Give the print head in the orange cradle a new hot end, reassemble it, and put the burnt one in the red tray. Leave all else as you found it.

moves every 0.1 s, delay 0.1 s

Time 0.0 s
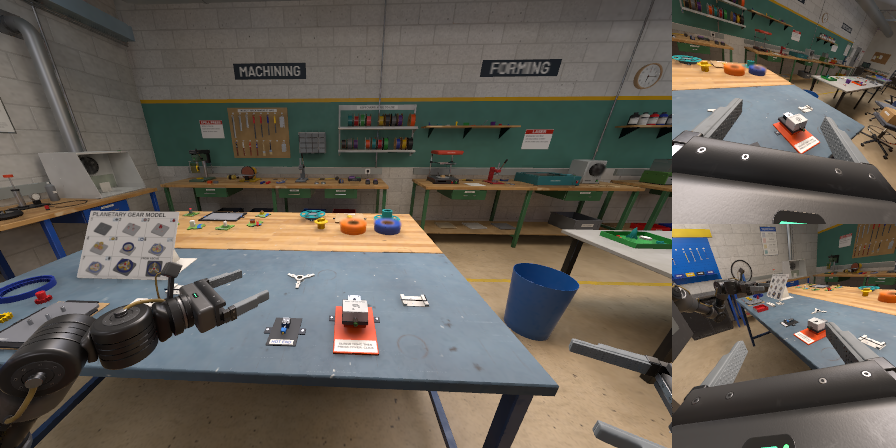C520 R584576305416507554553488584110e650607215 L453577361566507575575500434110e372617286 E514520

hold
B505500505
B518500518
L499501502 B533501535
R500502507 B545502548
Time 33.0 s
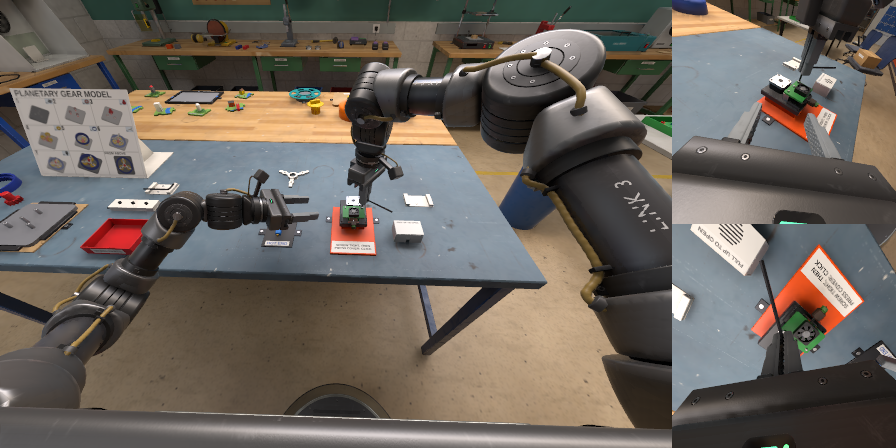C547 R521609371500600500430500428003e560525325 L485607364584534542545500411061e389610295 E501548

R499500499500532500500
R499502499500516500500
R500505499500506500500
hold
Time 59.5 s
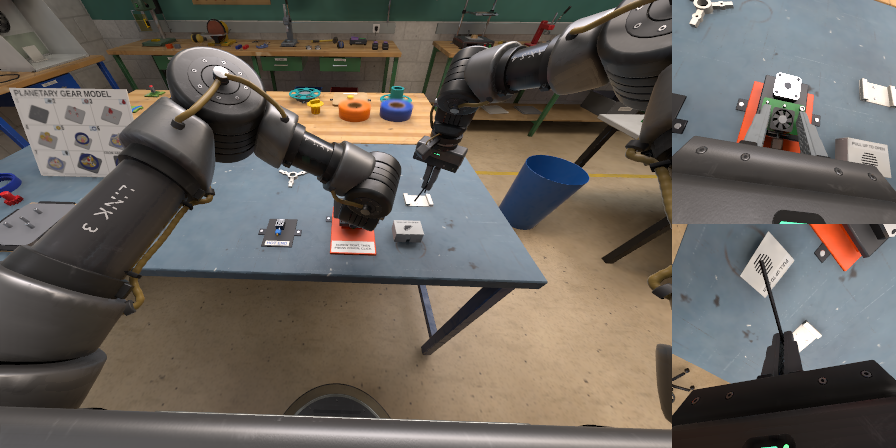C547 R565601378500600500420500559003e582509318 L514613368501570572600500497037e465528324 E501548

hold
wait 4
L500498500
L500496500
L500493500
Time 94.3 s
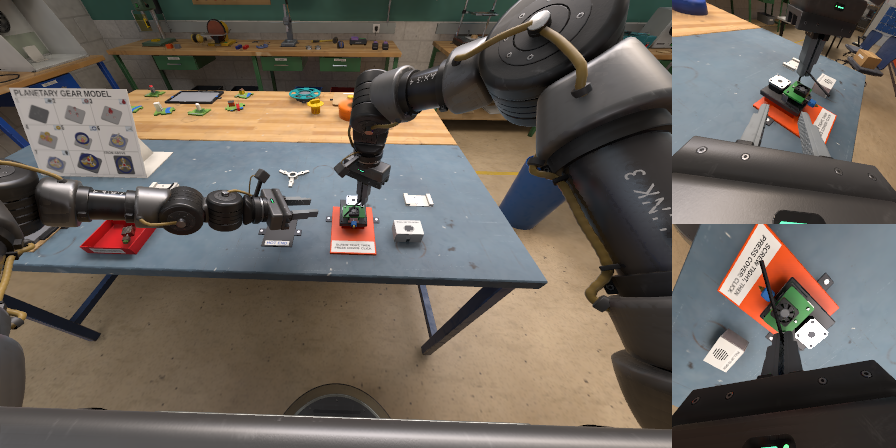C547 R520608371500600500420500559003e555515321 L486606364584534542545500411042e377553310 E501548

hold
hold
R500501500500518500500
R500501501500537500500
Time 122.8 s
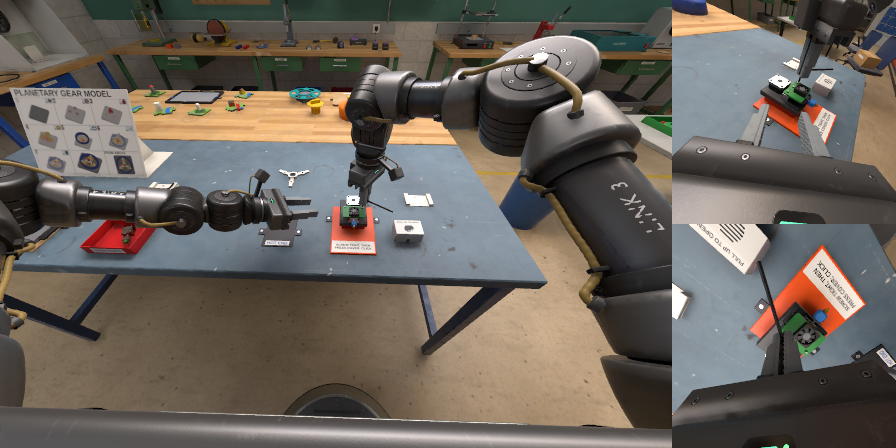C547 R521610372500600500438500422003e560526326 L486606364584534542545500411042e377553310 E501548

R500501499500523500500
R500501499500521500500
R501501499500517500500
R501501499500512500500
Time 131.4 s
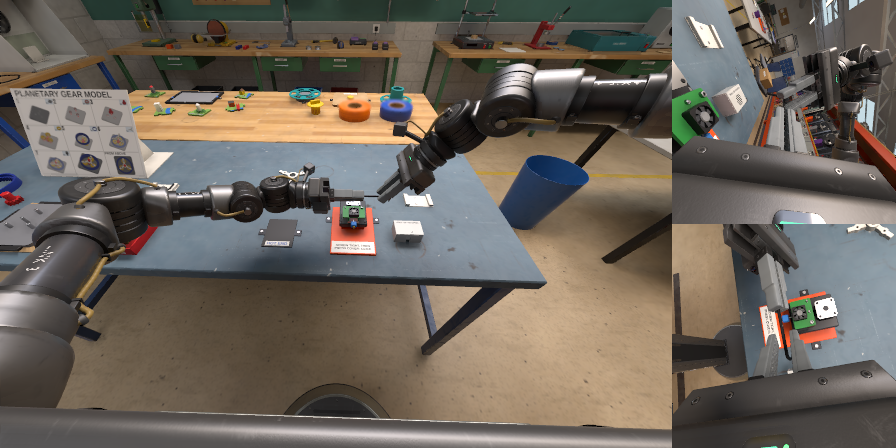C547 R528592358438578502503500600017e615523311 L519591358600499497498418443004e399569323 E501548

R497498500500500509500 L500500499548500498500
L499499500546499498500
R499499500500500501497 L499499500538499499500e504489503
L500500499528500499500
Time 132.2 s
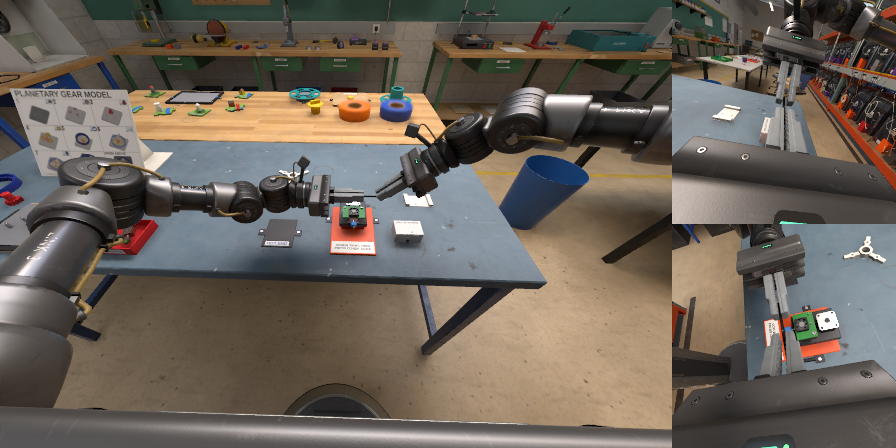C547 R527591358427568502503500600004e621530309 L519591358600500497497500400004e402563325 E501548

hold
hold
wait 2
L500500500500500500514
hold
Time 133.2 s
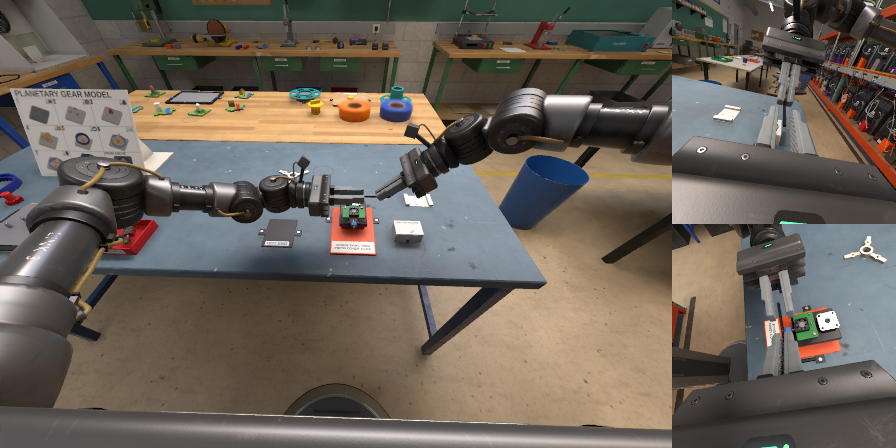C547 R527592358427568502503500600003e621530309 L519591358600500497497500400018e402563325 E501548

L481500500
L472500501
L465500501499498501503
L462501500498494504500
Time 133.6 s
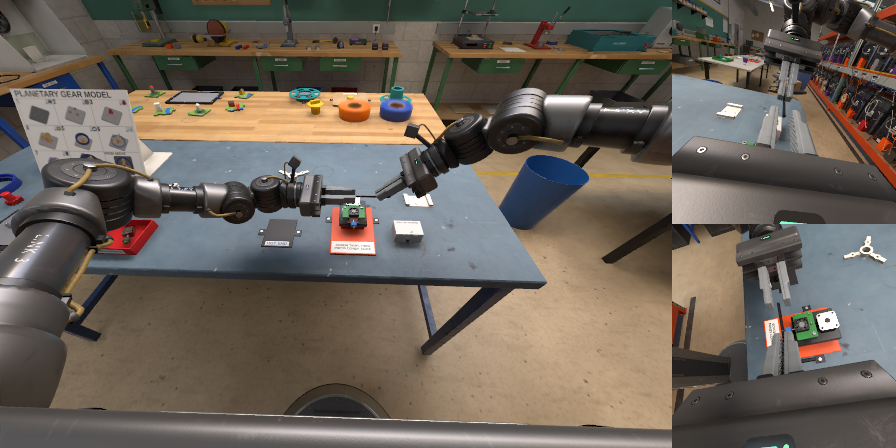C547 R527592358427568502503500600003e621530309 L512592358600500497497500400018e397562323 E501548

R503501502 L463503500497489508507e465477483
R508504505e500501500 L466505499496484512500e467470481
R517508512 L468506498495481515512e467472478
R525513519 L469506497495480516500e469479476
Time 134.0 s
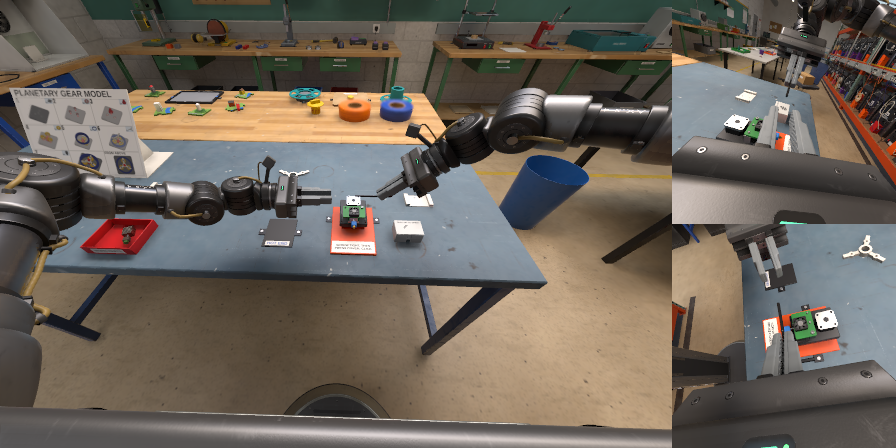C547 R528592359427569502503500600003e622530309 L497593358599510512512497401018e384554315 E501548

R533518525500501500500 L468506497495480516506
R537521529 L467506498495480516500
R539521530501502500500 L468505498495481515504
R539522530 L469505498496482514500e485487484
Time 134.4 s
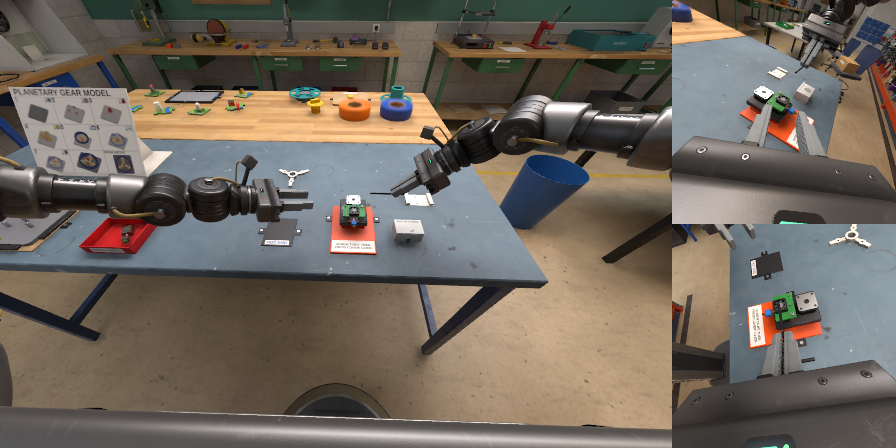C547 R541598369427568502504500600003e622534310 L483594357587533538541496409035e372544306 E501548

R540522531 L474504498496484512500
R539522531500501500500 L481503498497489509500
R538523531 L489503499498494505500
R539523531 L496502500499497502500
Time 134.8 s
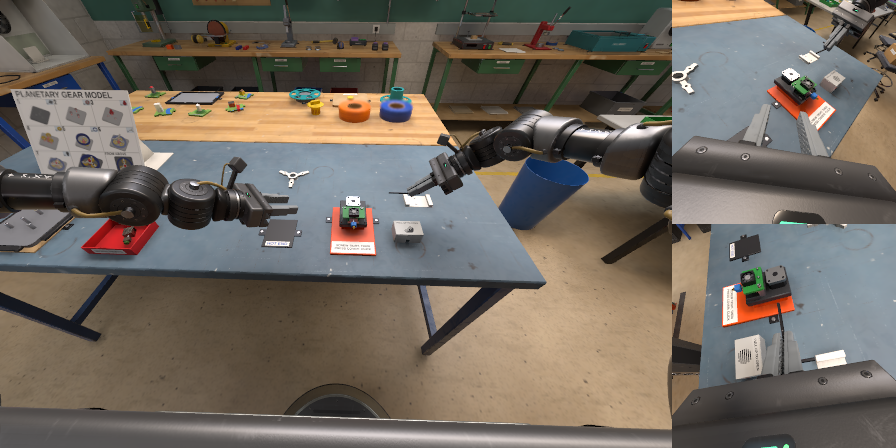C547 R557608381427568504505500600003e619540313 L473597356570548553560499420039e368540301 E501548

R536524529500501499500 L500500501500499501503
R531526525
R521526517501501500500
R510523508501501500500
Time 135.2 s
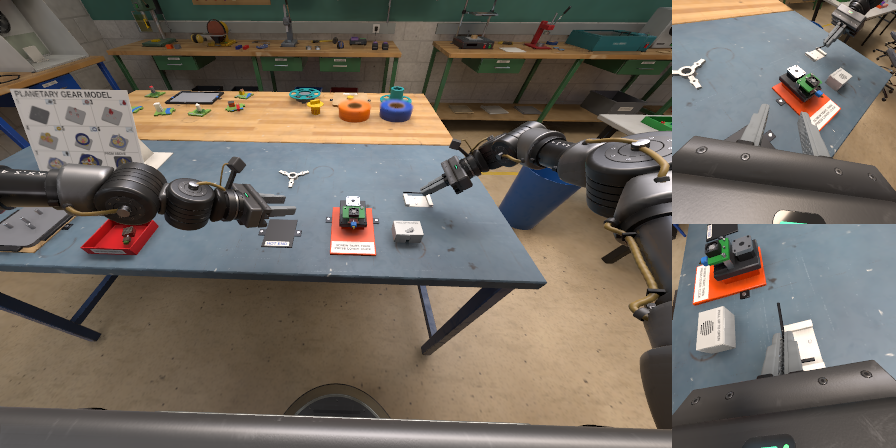C547 R571618393427568504506500600003e609551320 L471598356568550554562500422042e368539301 E501548

R502515502 L500500499
R499506500
hold
hold
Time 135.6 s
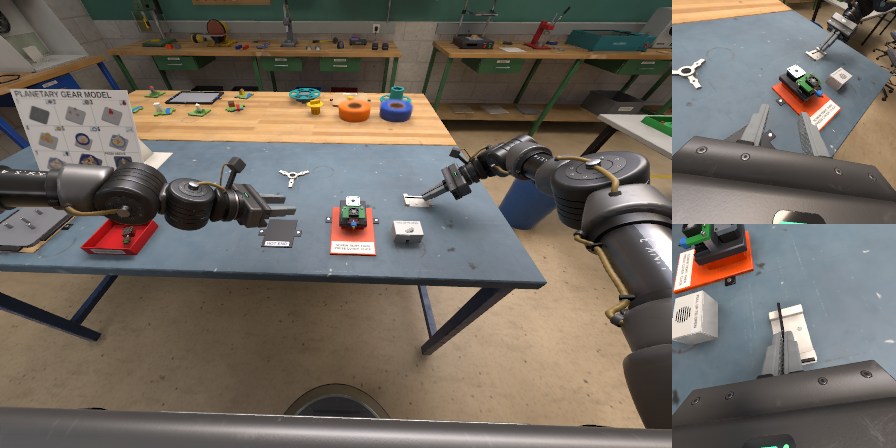C547 R574625395427568505507499600003e605558321 L471598356568550554562500422042e368539301 E501548

hold
hold
hold
R500502499
R500506499
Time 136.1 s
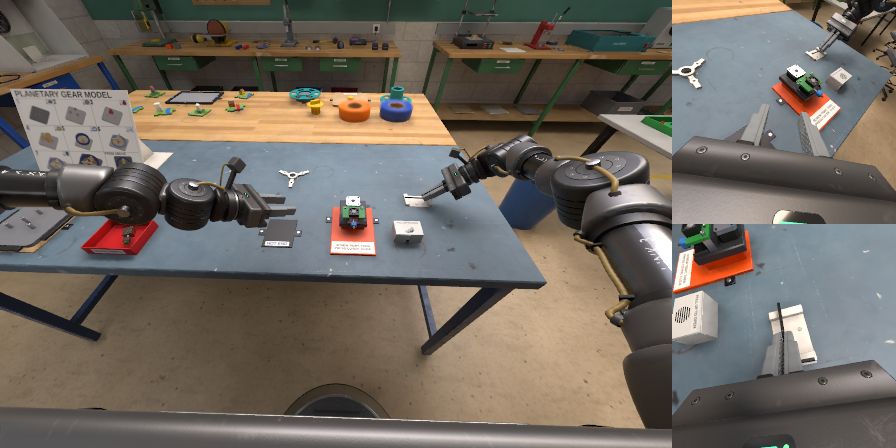C547 R574625395427568505507499600003e606558321 L471598356568550554562500422042e368539301 E501548

R500508500
R500507500
R500505500
R500503499500500500514
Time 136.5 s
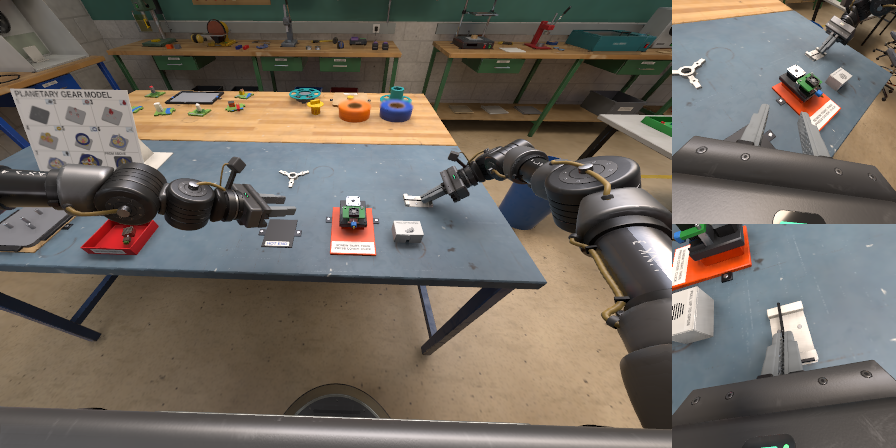C547 R574627395427568505507499600003e605560321 L471598356568550554562500422042e368539301 E501548

hold
hold
hold
hold
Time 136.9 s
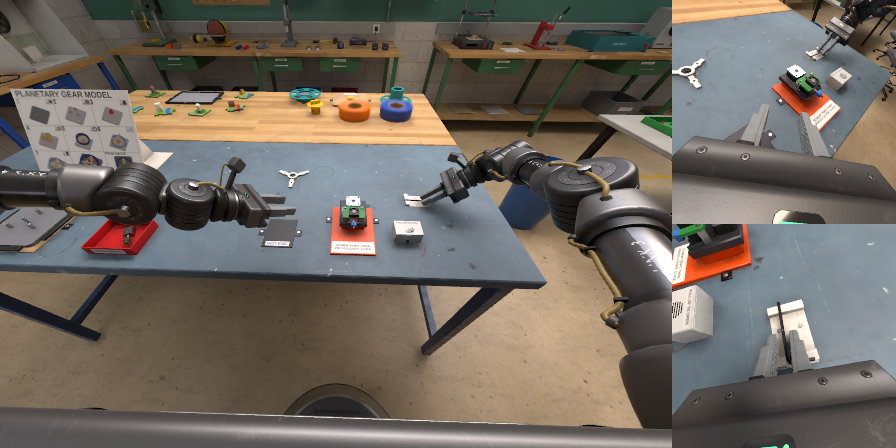C547 R574628395427568505507499600017e605560322 L471598356568550554562500422042e368539301 E501548

hold
hold
hold
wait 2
R504493500
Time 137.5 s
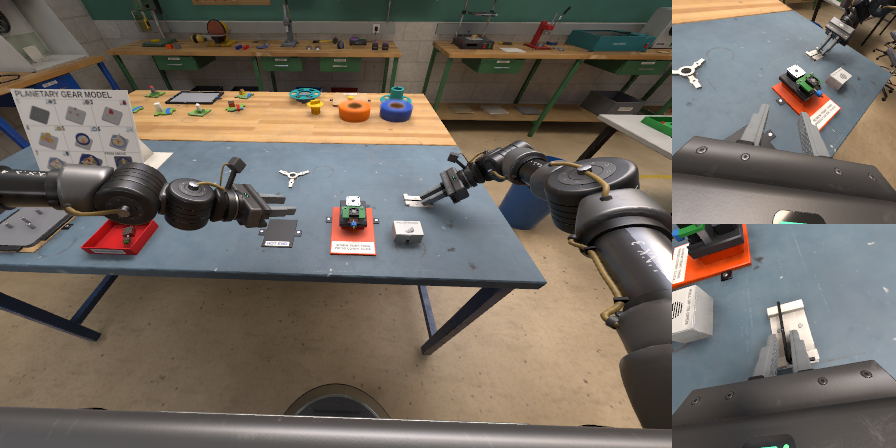C547 R574628395427568505507499600017e605560322 L471598356568550554562500422042e368539301 E501548

R506485499500501500507
R507477495500506500500
R503473489500512500520
R496481482499519500500 L500499499
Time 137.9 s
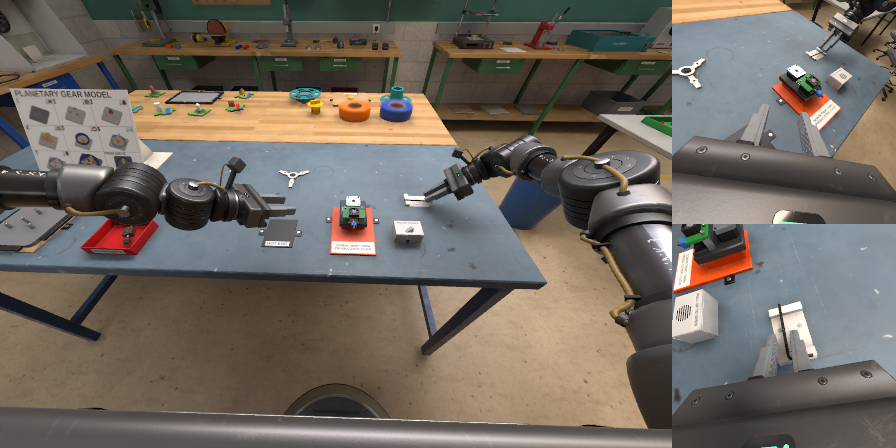C547 R576623394427568508510500599024e610555319 L472598356568550554562500422042e368539300 E501548

R488491477499524500513e556499458
R483497474499527499500e550511457
R482497474500529499514e541511461
R480497473500531499500e529507468
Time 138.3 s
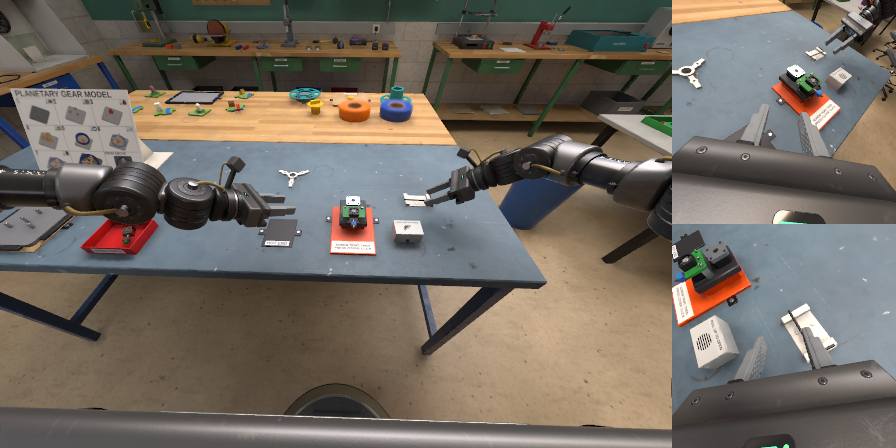C547 R572618386434569529541500591050e632551304 L471597356568550554562500422042e368539301 E501548

R480497471500532500513
R480499470499532500500
R481498470499532500514
R483499472499530499500
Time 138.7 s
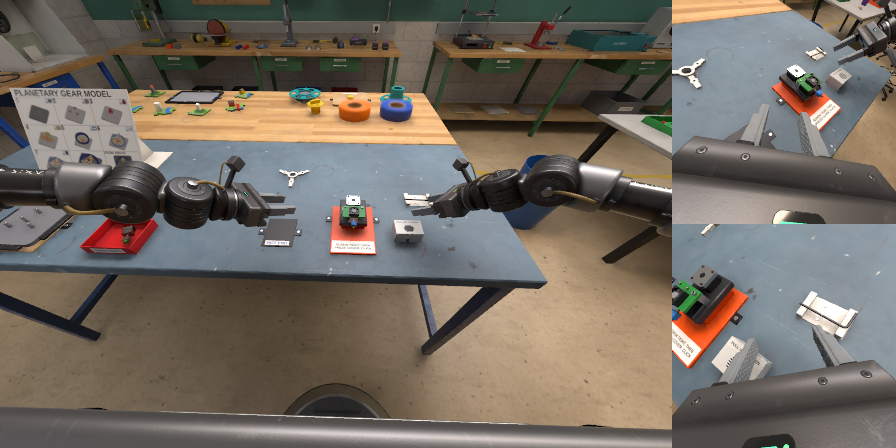C547 R564616374454570555577501564076e641553295 L471597356568550554562500422042e368538301 E501548

R484499473499529499500
R486499475499527499511
R487499478500523500500e452473542
R488500481500520499500e438464544
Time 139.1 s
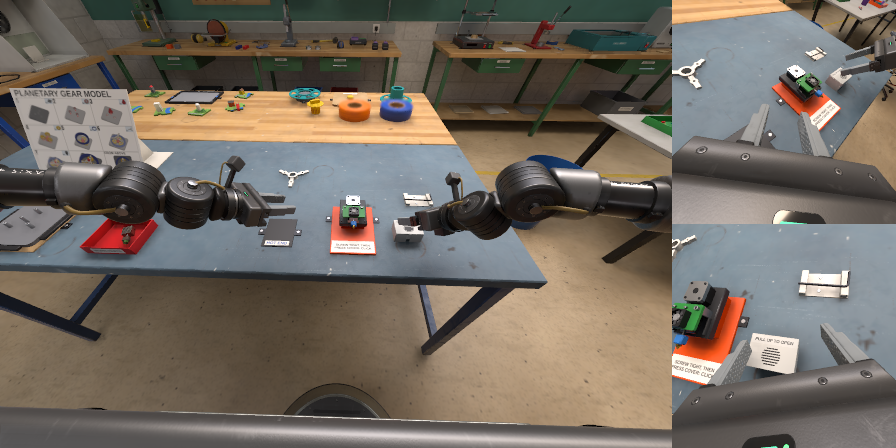C547 R558616363480571568596501527101e632549304 L471597356568550554562500422042e368538301 E501548

R491499483499518499505e429459541
R493499487499516499500e429459532
R496499491500512499500e443466520
R500500495
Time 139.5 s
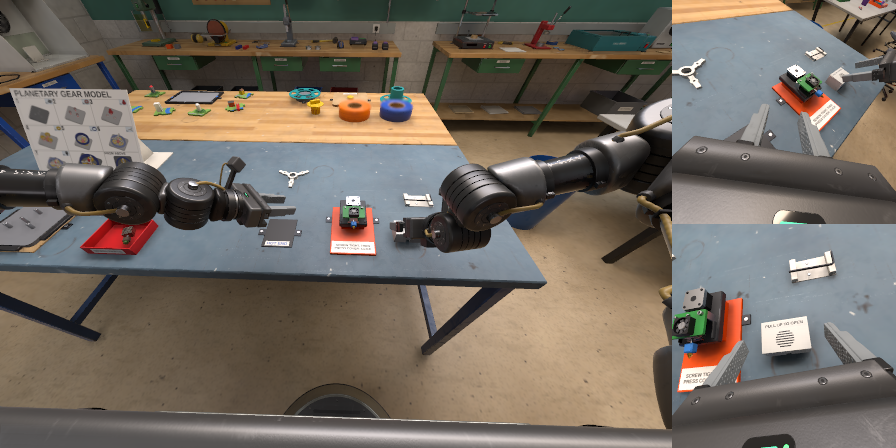C547 R554616355497571571600502503106e607535319 L471597356568550554562500422042e368539300 E501548

hold
R502500500499501499500
hold
hold
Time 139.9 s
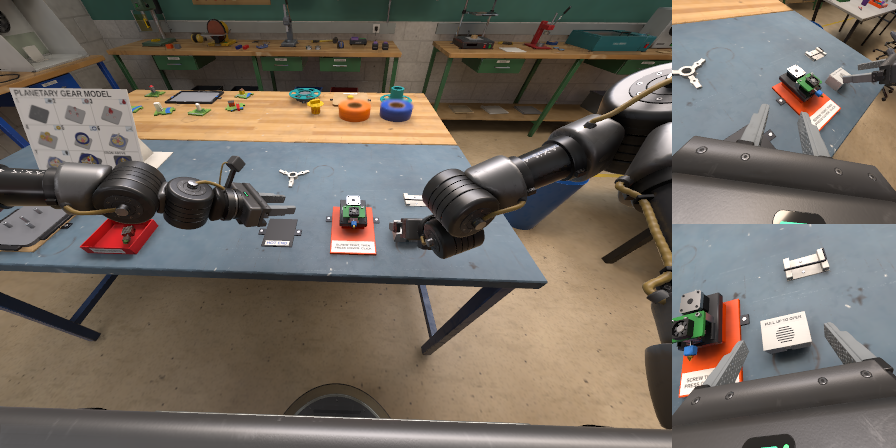C547 R553615354501571571600500497106e598530321 L471597356568550554562500422042e368538300 E501548

hold
R500500500
hold
hold
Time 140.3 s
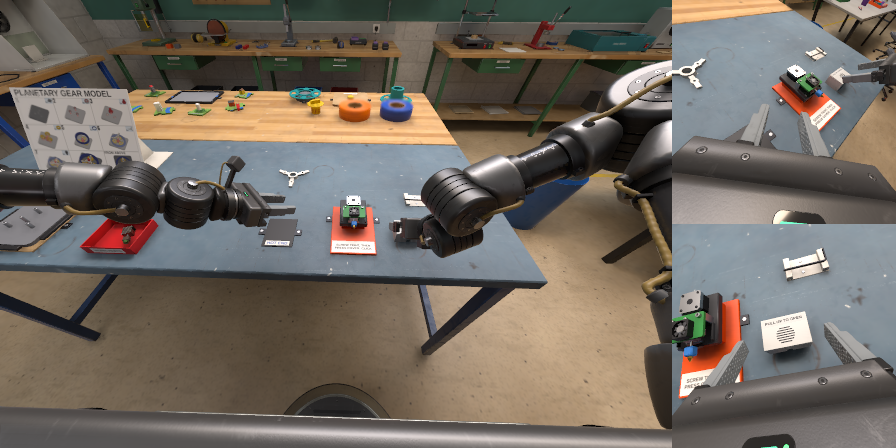C547 R554615354502571571600500497106e598530322 L471597356568550554562500422042e368538300 E501548

R501500501
hold
R500500500
hold
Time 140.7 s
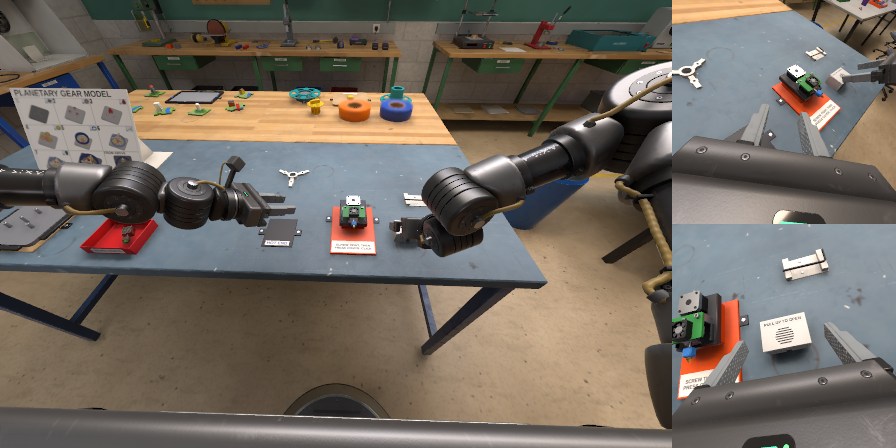C547 R554615354502571571600500497106e599530321 L471597356568550554562500422042e368538300 E501548

hold
R500506504500500500497e499501501
R500513508500500500493e498504502
R500522513e505515502
R500527516500499500495e511525501
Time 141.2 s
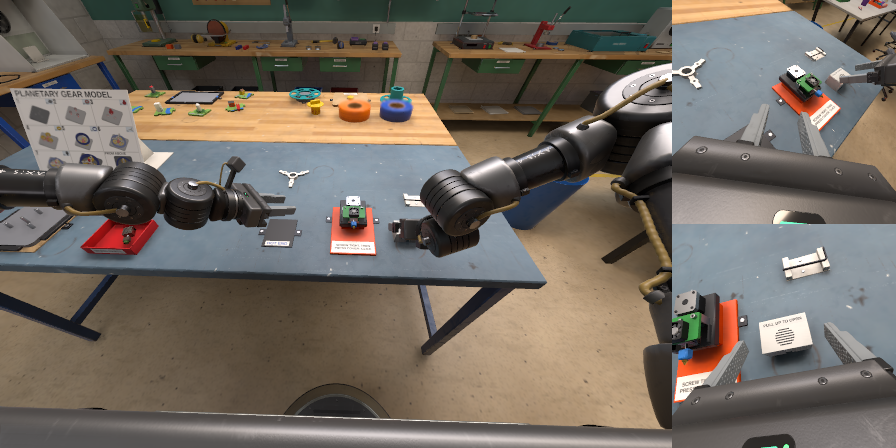C547 R554618356502571571600500497102e598531322 L471597356568550554562500422042e368539301 E501548

R501524515
R501518510500500500488
R500510505
hold
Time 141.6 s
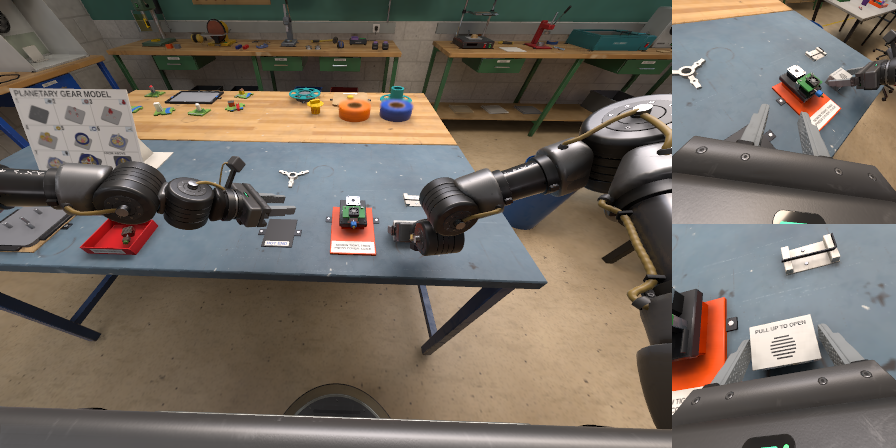C547 R554628362502571571600500497086e601540322 L471597356568550554562500422042e368539300 E501548

R499500500
hold
R500500500500500500460
R500500500500500500460
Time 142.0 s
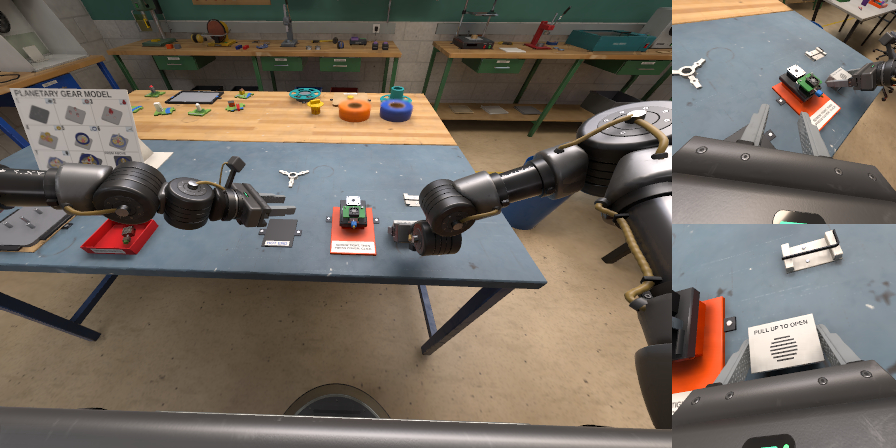C547 R554628362502571571600500497085e601541323 L471597356568550554562500422042e368539301 E501548

R500500500500500500490
R500500500500500500490
R500500500500500500490
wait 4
R501496500
R500491500
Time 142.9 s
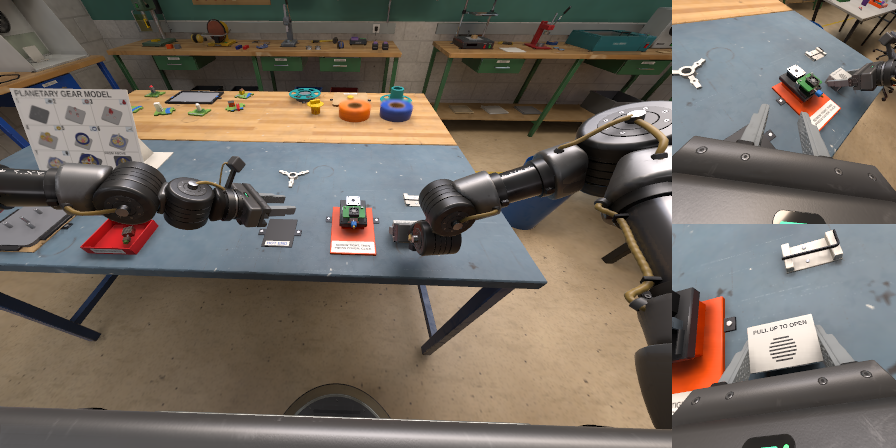C547 R553628362502571571600500497077e601541322 L471597356568550554562500422042e368539301 E501548

R498484500
R494478501
R489466503
R481458504
